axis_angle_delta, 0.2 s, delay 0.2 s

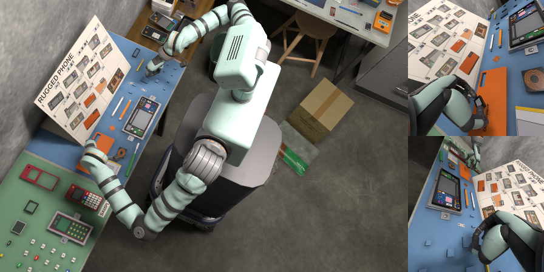R 375 -162 863, 1 0 -100, 64 77 1, 0, tips 14 36 88, 16 44 90, 5 36 57. L 433 253 841, -2 4 -100, -73 69 4, 10, tips 14 -23 91, 14 -55 92, 5 -36 57. Base. Camera 80 625 2297, -1 -40 -92, -91 -38 17

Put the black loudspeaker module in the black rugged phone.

right position: 0.1 0.0 0.0; rotation: 0.74 0.67 -0.06 0.1; thumb: 0.1 0.1 -0.2; index: 0.2 -0.2 -0.2; middle: 0.0 0.0 -0.3
left position: -3.6 -9.4 0.0; rotation: 0.09 0.07 -0.99 31.0; gripper: 0.7; thumb: 0.0 -0.2 -0.1; index: 0.1 0.3 -0.1; middle: 0.0 0.0 0.0
base: 0.0 0.0 0.0
